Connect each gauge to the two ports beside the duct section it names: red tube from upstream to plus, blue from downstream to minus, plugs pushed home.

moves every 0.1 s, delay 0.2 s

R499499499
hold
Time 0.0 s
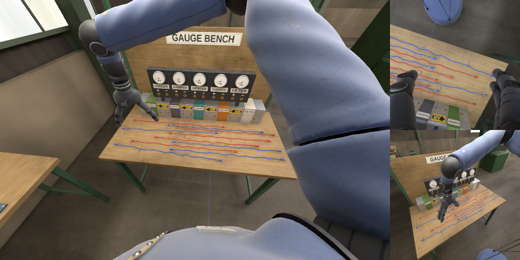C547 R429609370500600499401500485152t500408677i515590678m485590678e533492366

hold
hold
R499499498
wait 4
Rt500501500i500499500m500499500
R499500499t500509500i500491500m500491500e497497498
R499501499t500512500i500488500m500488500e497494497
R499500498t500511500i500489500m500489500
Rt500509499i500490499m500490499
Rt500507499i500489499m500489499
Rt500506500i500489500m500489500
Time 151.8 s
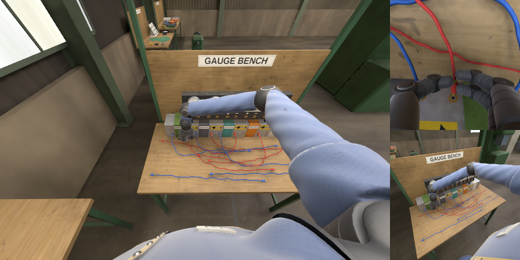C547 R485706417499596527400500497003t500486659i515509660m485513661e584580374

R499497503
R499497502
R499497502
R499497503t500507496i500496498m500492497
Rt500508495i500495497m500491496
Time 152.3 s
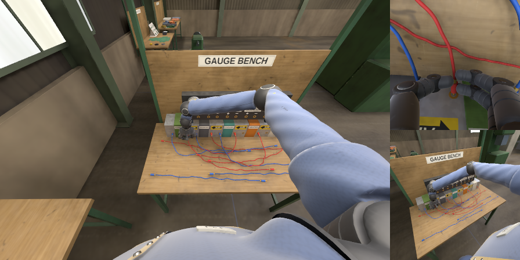C547 R485706420499596527400500497003t500486659i515509660m485513661e583579375

Rt500509494
Rt500511494i500494497m500490495
Rt500512493i500493496m500489494
Rm500488494
R499498502t500517489i500489493m500484491
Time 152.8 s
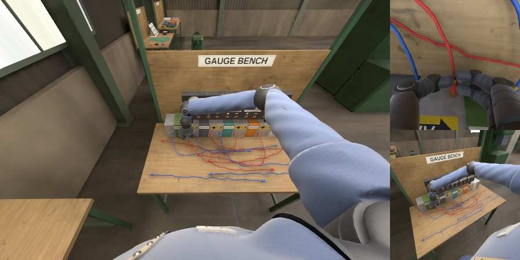C547 R485706420499596527400500497003t500486659i515509660m485513661e583579375

R499497504t500521485i500485491m500481488
R499497506m500480488
R499498506t500521485i500486491
R499498506
R499498507
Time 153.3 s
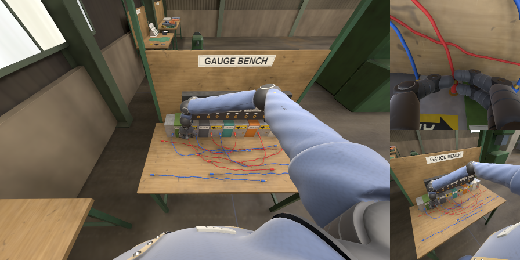C547 R485706421499596527400500497001t500487659i515507659m485513661e583579375

R499498509
R499498510
R499497510
hold
hold
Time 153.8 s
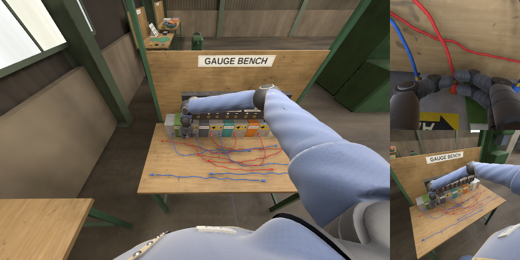C547 R485706424499596527400500497001t500487659i515507659m485513661e582579376

R499498504
R499498503
R499499501t500514490i500493495m500486492
R499499499t500501497i500505499m500498497
Rt500491501i500514501m500507499
Rt500489501i500515501m500509499
R499497499t500489501i500513501m500510500
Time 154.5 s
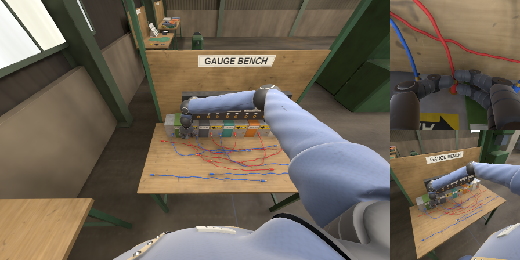C547 R485706423499596528400500497002t500486659i515508659m485514661e583579375

R499497497t500495499i500505501m500505500
R500496497t500500499m500501500
R500495497i500499500
R499492496i500499500
R499488494i500499500
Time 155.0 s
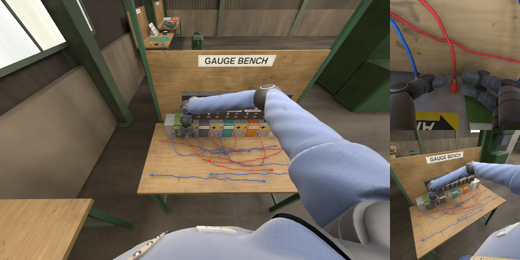C547 R485705422499596527400500497025t500475659i515523660m485523660e583579375

R499483489500501500500e504492501
R500480483500502500500e504491501
R501479475500503500500e504490501
R502479468499504500500
R510482465499506500500
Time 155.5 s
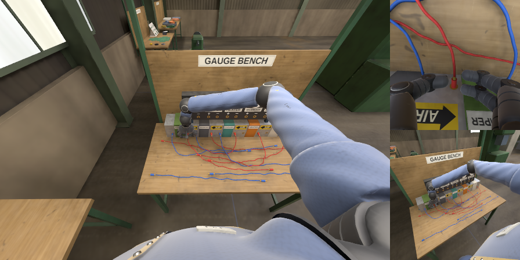C547 R486698418499596528400500499023t500477659i515522660m485522660e585575375

R519485467499508499500e514484500
R533489473498509499500e520476499
R543493479498510500500e532485493
R552497483498511500500e543496487
R556498484498511500500e546498484
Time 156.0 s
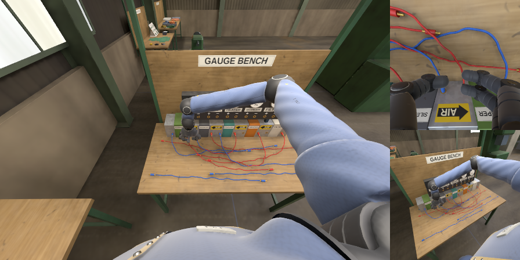C547 R497689401503596527401500512022t500477659i515522660m485522660e597566374

R556498485498511500500e542483486
R555498485498511500500e540479485
R554497486499511500500e543485481
R556498485499511500500
R556498485498511500500
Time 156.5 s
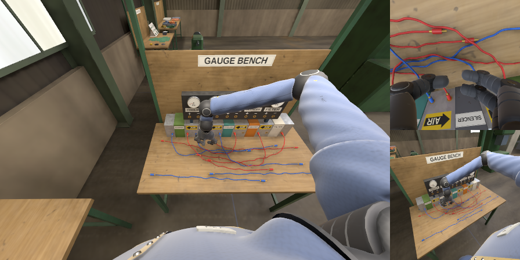C547 R524689394507597523405499531022t500477659i515522660m485522660e615560367

R556498485498511500500
R556498486499511500500e545497468
R556498486499511500500e545494466
R555497486499511500500e542495464
R555498484499511500500e542497461
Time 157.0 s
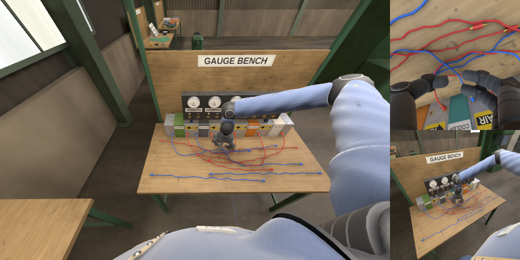C547 R558689386511598519414499551022t500477659i515522660m485522660e646557349

R556498485499511500500e542497458
R556498485499511500500e539497457
R555497486499511500500e537503454
R554498486499511500500e535504453
R554497486499511500500e533500453
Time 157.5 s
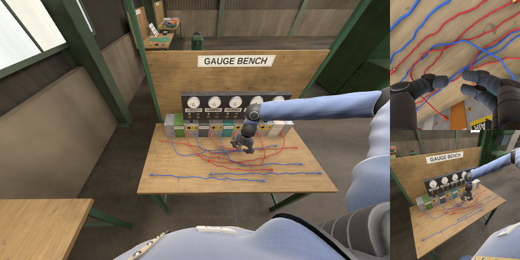C547 R585688379513598516425499567022t500477659i515522660m485522660e664555331

R555497485499511500500e531495453
R556497485499511501500
R556497486500511501500
R556498485500511500500
R556497485499511500500
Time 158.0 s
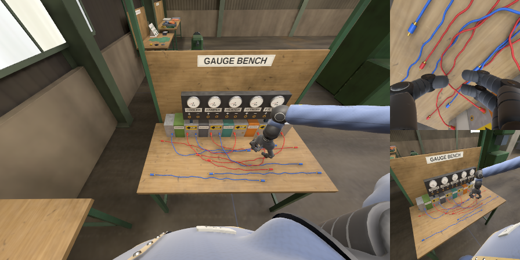C547 R616687372514598511441500580022t500477659i515522660m485522660e681554306

R556498485499511500500
R555498485500511501500
R556497486500511501500
R556497485500511500500
R556497485500511500500
